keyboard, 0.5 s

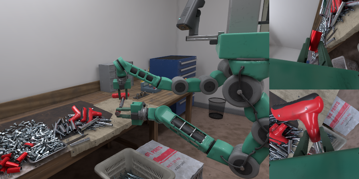R -86 373 1163, 1 98 21, 100 0 -3, 33. L -106 362 901, -96 3 28, 4 100 0, 26. Base. Camera 531, -1 26 97, 100 3 0

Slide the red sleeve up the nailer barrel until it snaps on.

R> x33 L> x26
